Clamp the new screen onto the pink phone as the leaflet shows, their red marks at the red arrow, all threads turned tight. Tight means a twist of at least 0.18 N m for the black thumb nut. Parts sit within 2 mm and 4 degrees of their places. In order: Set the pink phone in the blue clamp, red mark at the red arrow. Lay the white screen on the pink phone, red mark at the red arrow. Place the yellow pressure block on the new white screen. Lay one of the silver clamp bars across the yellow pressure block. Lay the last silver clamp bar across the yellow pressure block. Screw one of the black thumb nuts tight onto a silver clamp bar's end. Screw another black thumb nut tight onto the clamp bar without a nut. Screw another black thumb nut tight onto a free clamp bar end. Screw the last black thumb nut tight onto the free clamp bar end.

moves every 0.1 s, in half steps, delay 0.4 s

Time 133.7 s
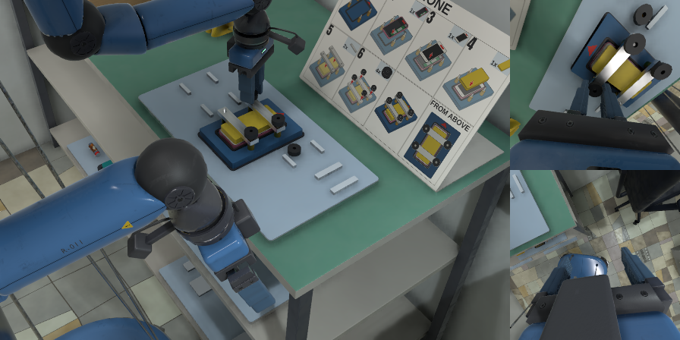C546 R499671376535593512537498407094e405635344 L499703506500600500435500424025e429637466

L500498500500616500500
L500498500500616500500
L500498500500616500500
L500498500500616500500
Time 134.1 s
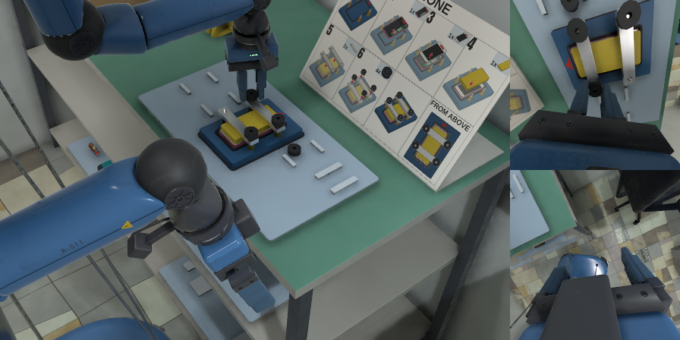C546 R499671376535593512537498407094e405635344 L499703506500600500400500504025e429637466

L500498500500618500500
L500498500501618499500
L500498500501616499500
L500498500501616501500
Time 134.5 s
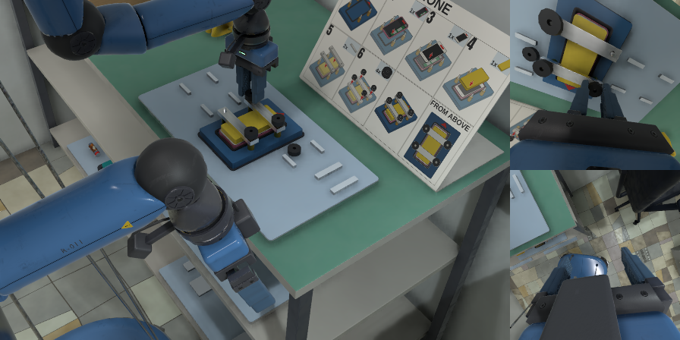C546 R499671376535593512537498407094e405635344 L498703506500600500440500580025e429637466

L500498500501616501500
L500498500500616500500
L500498500501616499500
L500498500501616499500
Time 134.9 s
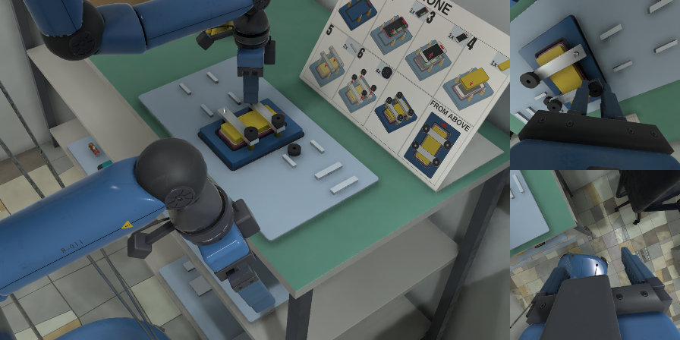C546 R499671376535593512537498407094e405635344 L498703506500600500525500597025e430637466

L500500500500616500500
L500500500500616500500
L500500500500618500500
L500500500500618500500
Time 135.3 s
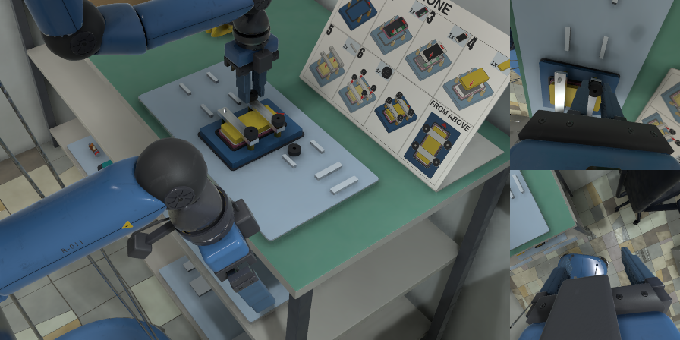C546 R499671376535593512537498407094e405635344 L499703506500600500591500542025e429637466

L500500500500608500510
L500498500500570500508
L500498500500520500500
L500498500500458500500
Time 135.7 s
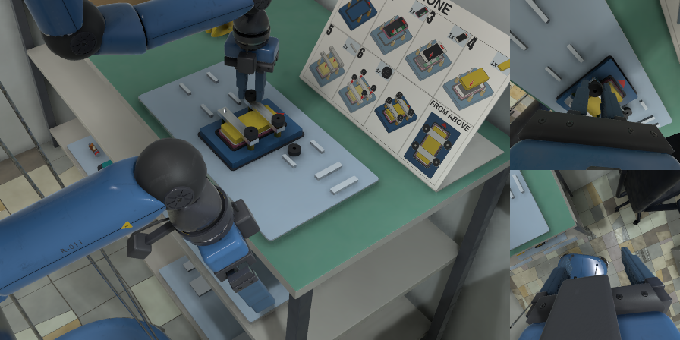C546 R499671376535593512537498407094e405635344 L499703506500600500589500455025e430637466

L500500500500408500500
L500500500500386500500
L499500499500382500500
L499500499500384500500
